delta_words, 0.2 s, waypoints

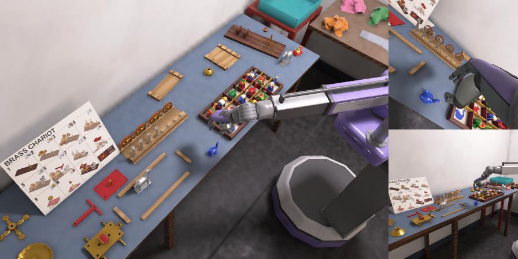R 164 1235 865, -2 100 -3, -78 0 63, 33, tips 15 24 122, 24 72 123, 7 71 123, -9 31 78, -18 32 70. Base. Camera 1405, 4 82 57, 100 -5 0

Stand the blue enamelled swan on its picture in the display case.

R left 10 down 14 near 32 tipleft 1t500500500i500500500m500500500r500500499l500500500 B500500500
